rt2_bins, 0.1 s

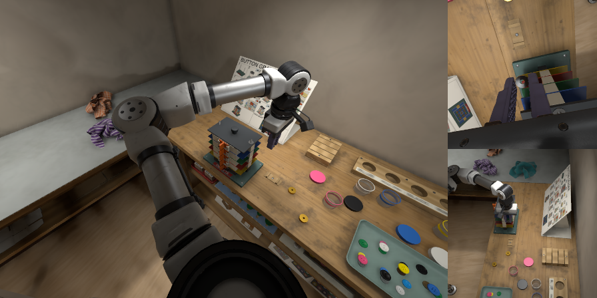R 681 -80 180, 0 0 -100, -84 55 0, 17. Base. Head 10 47. Camera 248 13 594, 67 11 -73, 17 -99 0

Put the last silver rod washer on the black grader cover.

0 135 144 136 128 127 128 226 128 128 128 128 128
